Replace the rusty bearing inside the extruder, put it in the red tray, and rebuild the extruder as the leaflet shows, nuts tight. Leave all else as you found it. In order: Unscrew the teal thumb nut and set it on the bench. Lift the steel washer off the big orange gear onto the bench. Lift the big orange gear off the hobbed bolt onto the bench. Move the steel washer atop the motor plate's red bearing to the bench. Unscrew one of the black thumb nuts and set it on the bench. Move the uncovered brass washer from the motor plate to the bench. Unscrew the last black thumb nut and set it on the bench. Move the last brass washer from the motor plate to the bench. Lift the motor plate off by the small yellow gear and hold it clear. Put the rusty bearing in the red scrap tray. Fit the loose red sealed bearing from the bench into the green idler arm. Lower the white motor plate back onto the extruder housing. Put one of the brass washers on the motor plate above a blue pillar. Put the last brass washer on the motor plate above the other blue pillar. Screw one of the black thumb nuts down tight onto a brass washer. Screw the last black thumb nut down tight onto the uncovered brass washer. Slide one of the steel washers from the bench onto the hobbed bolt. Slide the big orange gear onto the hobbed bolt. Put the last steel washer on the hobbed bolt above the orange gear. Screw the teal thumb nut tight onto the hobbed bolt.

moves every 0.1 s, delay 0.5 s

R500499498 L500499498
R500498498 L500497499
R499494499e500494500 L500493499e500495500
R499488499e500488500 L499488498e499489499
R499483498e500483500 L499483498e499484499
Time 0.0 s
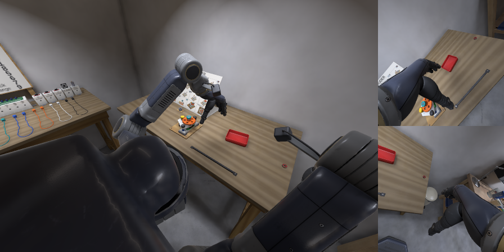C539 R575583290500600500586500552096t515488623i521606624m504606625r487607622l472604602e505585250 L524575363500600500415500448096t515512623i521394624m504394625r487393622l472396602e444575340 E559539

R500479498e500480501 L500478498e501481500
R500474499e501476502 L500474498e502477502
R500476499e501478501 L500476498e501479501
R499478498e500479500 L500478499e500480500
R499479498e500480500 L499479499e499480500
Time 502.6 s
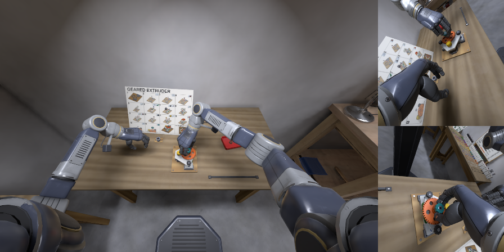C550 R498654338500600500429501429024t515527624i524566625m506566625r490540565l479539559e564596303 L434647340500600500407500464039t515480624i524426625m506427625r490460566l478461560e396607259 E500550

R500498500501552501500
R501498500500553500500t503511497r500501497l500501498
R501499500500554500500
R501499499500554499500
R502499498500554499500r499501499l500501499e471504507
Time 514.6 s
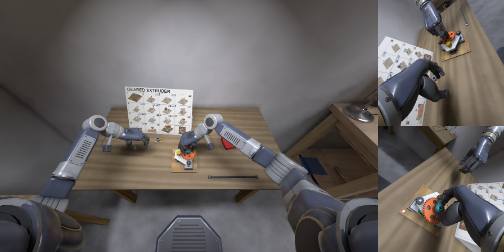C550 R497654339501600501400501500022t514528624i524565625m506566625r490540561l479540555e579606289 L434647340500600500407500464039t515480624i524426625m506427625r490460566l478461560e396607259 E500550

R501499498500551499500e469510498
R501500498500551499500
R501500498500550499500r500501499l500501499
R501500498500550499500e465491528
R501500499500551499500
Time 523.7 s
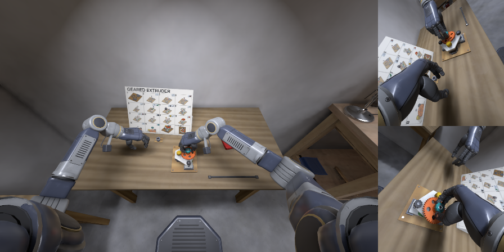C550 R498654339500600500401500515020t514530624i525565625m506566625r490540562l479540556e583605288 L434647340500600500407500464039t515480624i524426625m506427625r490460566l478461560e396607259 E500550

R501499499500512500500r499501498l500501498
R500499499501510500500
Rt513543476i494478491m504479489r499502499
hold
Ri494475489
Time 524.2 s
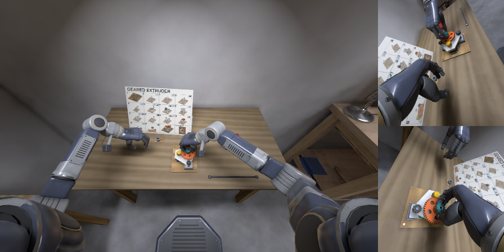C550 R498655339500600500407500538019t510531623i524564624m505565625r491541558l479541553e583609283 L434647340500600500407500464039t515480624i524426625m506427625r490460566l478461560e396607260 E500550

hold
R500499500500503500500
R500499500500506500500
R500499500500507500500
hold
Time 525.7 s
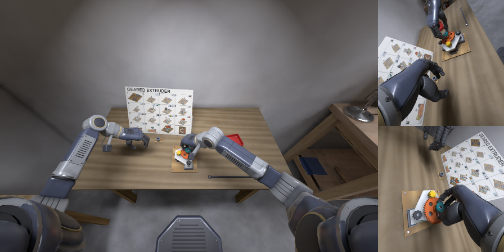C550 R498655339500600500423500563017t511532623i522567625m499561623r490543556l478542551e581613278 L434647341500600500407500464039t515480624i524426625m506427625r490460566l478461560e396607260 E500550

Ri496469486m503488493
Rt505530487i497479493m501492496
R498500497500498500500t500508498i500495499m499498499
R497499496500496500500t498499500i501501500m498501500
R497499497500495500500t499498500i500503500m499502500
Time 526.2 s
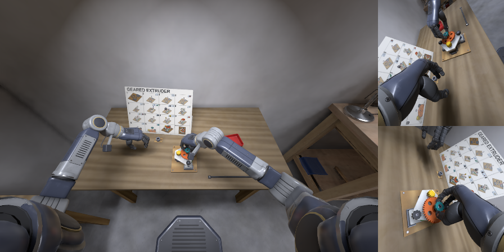C550 R498655339500600500424500564015t514532623i524568625m503557622r490543556l478542551e581614278 L434647340500600500407500464039t515480624i524426625m506427625r490460566l478461560e395607259 E500550

R498499498499488500500t500498499i500504500m499503500
R499500497499471500500t501495500i500505500m499506501r500500501l500500501
R500501498500461500500t501492500i500505500m500512502r500498504l501498503
R500500499500473501500i500501500m502514503r500499503l501498505
Rt500497500i500498500m503508502r500498506l500499503
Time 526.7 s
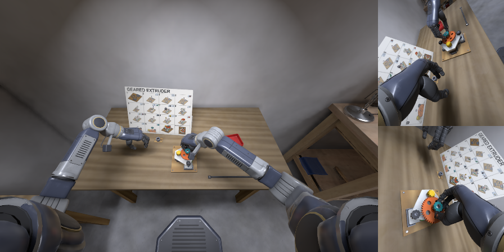C550 R498654339500600501422500563018t514530624i524569625m504558622r490543556l478542551e581613278 L434647340500600500407500464039t515480624i524426625m506427625r490460566l478461560e396607259 E500550

Rm502502501
R501499498500500500500r500500504l500500502
R501499499500499500500t500504501i500496500m501496500r500500504l501499504
R501499499500495500500i500495500m500495500
R501500499500492500500t500504500i500495500m500495500
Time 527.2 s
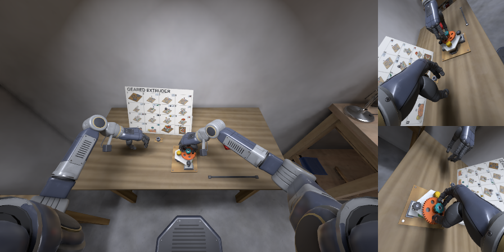C550 R498655339500600500403500523036t515521624i523575625m504570624r490541559l479540554e583606286 L434647340500600500407500464039t515480624i524426625m506427625r490460566l478461560e396607259 E500550

Rt500505500i500495500m500495500
Rt500505500i500495500m500495500
R501499498501501500500t501500500i500499500m500495500
R501499498501503500500t501509498i500495499m500496499r500500499
R501499498500505500500t503529490i498486496m500488495r500500497l500501498
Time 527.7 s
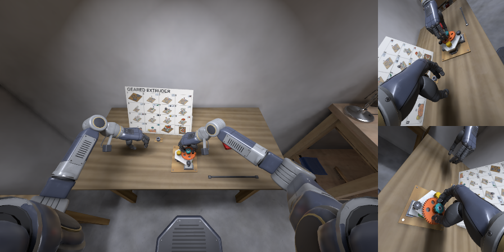C550 R497654339500600500402500519031t515523625i523569625m506569625r490540566l479539559e583605287 L434647340500600500407500464039t515480624i524426625m506427625r490460566l478461560e396607260 E500550

R501499499500506500500t504537485i498482494m499484492l501500497
R500499499500509500500i497482493r500500497l501501497e503501497
R500499499500512500500t504535485i497480492m499483492r500500497l501501498
R501499499500513500500r500500497l501500498
R501499499500513500500r500500497l500500498
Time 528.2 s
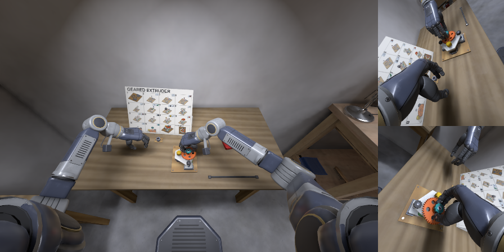C550 R498655339500600501401500516024t515525625i524565626m506564626r490540566l479539559e583605287 L434647340500600500407500464039t515480624i524426625m506427625r490460566l478461560e396607259 E500550

R500499499500513500500
R500499499500513500500t508534485r500501497l500500498
R501499499501508500500t510539482i495479492m500482491l500501498
Rt512542479i495477491m499480490r500501498l500501498
Rt513546474i494474489m498478488r500501498
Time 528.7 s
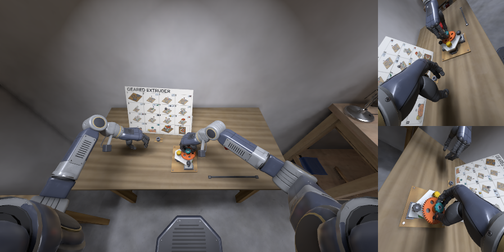C550 R498655339500600500406500534019t513529624i525565625m506562625r490540562l479540555e584607284 L434647340500600500407500464039t515480624i524426625m506427625r490460566l478461560e396607259 E500550

Rl500501499
Rt512542477m499481490r500501499l500501499
Rt515541477m494481490r499501499
R500499497t516539479i487477489m496482491
Rt514527488i486476489m502494497r500501499
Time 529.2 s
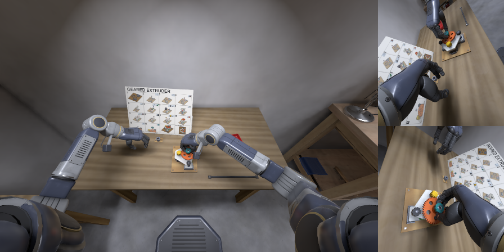C550 R498655339500600501413500550018t510530624i525564625m506562625r490541558l478541552e584610281 L434647340500600500407500464039t515480624i524426625m506427625r490460566l478461560e396607259 E500550

R499499498500499500500t505510497i496489497m502502501
R498498498500498500500t496498500i512494498m499508503r501500500
R497499498500496501500t496497500i509496499m499509503r500499501
R498499498500493501500t499495500i503499499m499508502
R500499498500481500500t501496500i502502499m500506501
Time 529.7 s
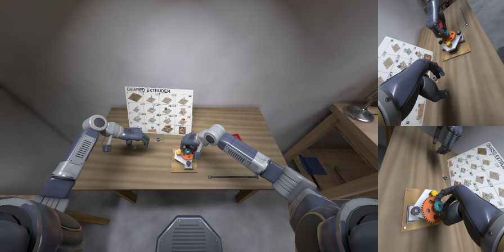C550 R498655339500600501413500550007t510536622i531565626m503550619r490542556l478542551e583610281 L434647340500600500407500464039t515480624i524426625m506427625r490460566l478461560e396607259 E500550

R501500498500470500500t504489501i498509499m501511502r500499502l500499501
R501499499500477500500t507488502i496507500m502511502r500499506l501498505
Rt506492502i494504501m502509502r500500505l500498504
Rt503498502i494501501r500500503l501498504
R501500499i495500500m501502501r500500502l501498503
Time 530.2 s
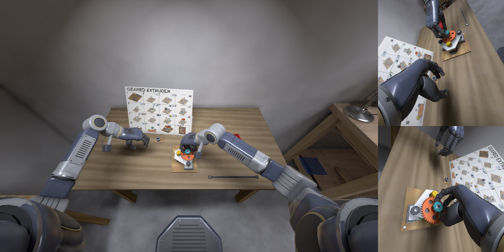C550 R498654339500600501410500544014t508532622i533565625m503558622r490542556l478542551e584609282 L434647340500600500407500464039t515480624i524426625m506427625r490460566l478461560e396607259 E500550

Rt500501500r500500502
Rt500505500i498496500m501498501r500499504l500501503
R500498497500498500500t500506500m500496501l500501502
R499497495500496500500i499496500m500495500
Rt500505500i500495500m500494500
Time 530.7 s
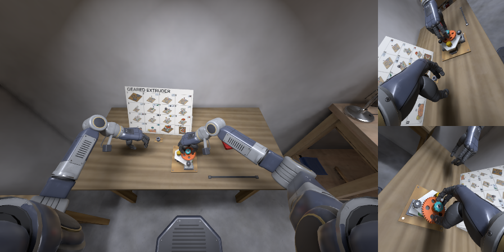C550 R498654338500600500401500516037t515520624i528573625m505571624r490541562l478539555e583605288 L434647340500600500407500464039t515480624i524426625m506427625r490460566l478461560e396607259 E500550

Rt500505500i500495500m500494500
R501499499500502500500t501500500i500501500m500495500
R501499500500504500500t501504499i500498499m500499499e502498501
R501499501500506500500t501509498i499496499m500498499r500501499l500500499
R502499502500508501500t501511497i499495499m500497498r500500497l501500497
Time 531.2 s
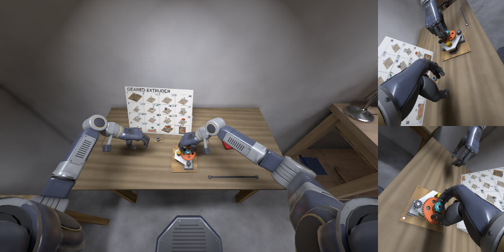C550 R497654338500600500401500513027t515526625i524569625m506568626r490540566l479539559e583604288 L434647340500600500407500464039t515480624i524426626m506427625r490460566l478461560e396607259 E500550

R502500501500510501500
R501500500500511500500i499494499m500496498r500500497l501500497
R500501499500511500500t502509498r500500497
R501501500500511500500r500500497l500500498
R501501499500511499500t502510498r500500497l500500498
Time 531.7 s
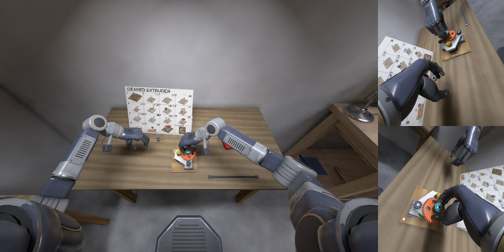C550 R497654338501600500402500518024t515527625i524567625m506564625r490540566l479539559e584604288 L434647340500600500407500464039t515480624i524426625m506427625r490460566l478461560e396607259 E500550

R501501499500511499500t502511498r500500497l500501498
R501501499500509500500t502512497i499494498m499495498l500501498
R501501499500506500500t503512497i499493498r499501498
R500501499501503500500m500495499l500501499
Rl500501499
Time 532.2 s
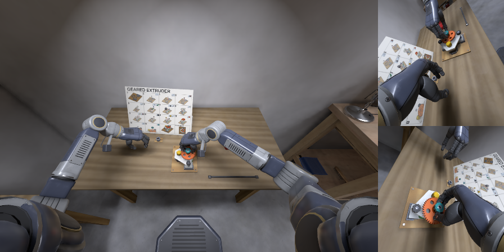C550 R498654339500600500407500537022t514528624i524567626m507564625r491540561l479539555e584607285 L434647340500600500407500464039t515480624i524426625m506427625r490460566l478461560e396607260 E500550

Rm500496499r500501499
Rt502508498i499495499m500497499l500501499
Rr500501499
Rr500502499
R500497498
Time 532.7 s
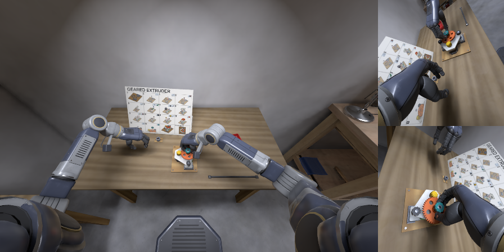C550 R498654339500600500413500550021t513529624i524567625m506563625r490541558l479540552e584609282 L434647340500600500407500464039t515480624i524426625m506427625r490460566l478461560e396607260 E500550

R500496498
hold
R500498499
hold
hold
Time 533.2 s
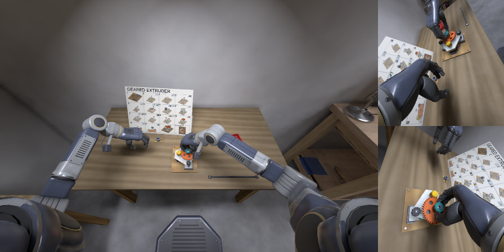C550 R498655339500600500413500550022t514528624i524567626m506563625r490542556l478542551e584609282 L434647340500600500407500464039t515480624i524426625m506427625r490460566l478461560e396607259 E500550

R501499499500504500500e500498501
R501499499500507500500
R500498499500508501500
R500498499500508501500
R501499500500509500500
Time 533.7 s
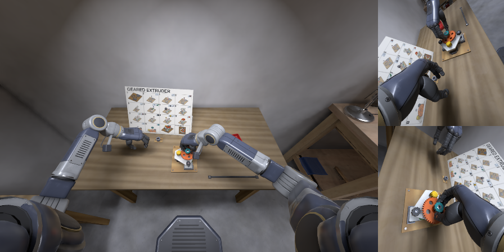C550 R497654338500600500413500550022t514528624i524567626m506563625r490543556l478542551e584609282 L434647340500600500407500464039t515480624i524426625m506427625r490460566l478461560e396607259 E500550

R501499500500508500500
R500499499500505500500
hold
Rt504511497i499494498
Rt504512497m499496498
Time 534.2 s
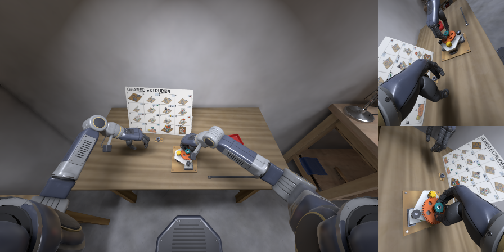C550 R498654339500600500421500561022t514528624i524567626m506563625r490543556l478542551e583611280 L434647340500600500407500464039t515480624i524426625m506427625r490460566l478461560e396607259 E500550

Ri499494498m499495498
hold
Rt505512497
R501500499
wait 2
R501499499500495500500
R500499499500491500500
R500500499500489500500
R500500499500489500500
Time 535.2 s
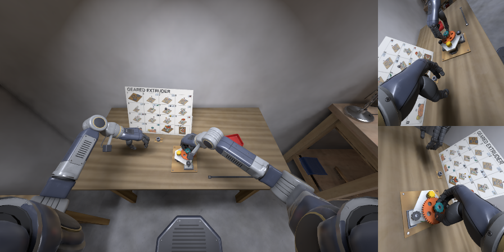C550 R498655339500600500425500566021t514529624i524566625m506563625r490543556l478542551e582612279 L434647340500600500407500464039t515480624i524426625m506427625r490460566l478461560e396607259 E500550

R500499499501489500500t502512497i499492498m500497498
R500498498501489500500
R500498498500489500500
R500498499500490500500t500512497m501497499e502491510
R500499499500490501500
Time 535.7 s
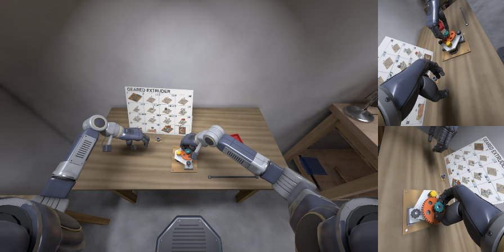C550 R498655339500600500416500555021t516528624i524567625m506562625r490543556l478542551e583610281 L434647340500600500407500464039t515480624i524426625m506427625r490460566l478461560e396607259 E500550

R501499499500490501500
R501499498500493500500
R500499498
hold
Rt498512497m500498499
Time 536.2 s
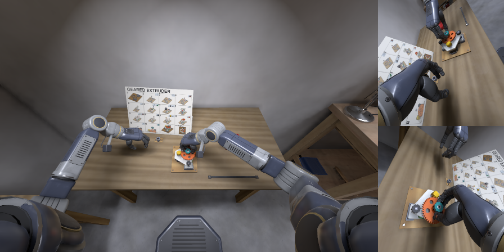C550 R498655339500600501407500537021t516528624i524567625m506562625r490543556l478542551e585606285 L434647340500600500407500464039t515480624i524426625m506427625r490460566l478461560e396607259 E500550

hold
R500499499500497500500
R500499499500495500500
R501500498500500500500
R501500498500506500500
R500500498500507500500t497512497
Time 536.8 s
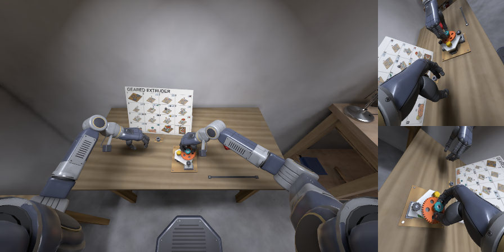C550 R498655339500600500404500529021t516528624i524567625m506562625r490543556l478542551e585605286 L434647340500600500407500464039t515480624i524426625m506427625r490460566l478461560e396607259 E500550

R500500499500506500500
R500500499500502500500
R501500499500498500500
R501500499500497500500
hold
